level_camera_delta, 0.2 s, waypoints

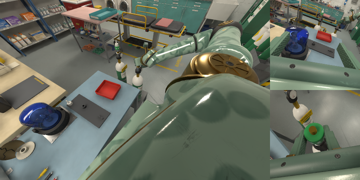R 25 421 561, -29 62 73, 93 0 38, 39. L -465 336 -39, 25 7 97, 97 -4 -25, 110. Base. Camera 574, 0 82 58, 100 0 0

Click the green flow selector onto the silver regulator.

R500502499497500499485 L499500503500500500500 B500500500
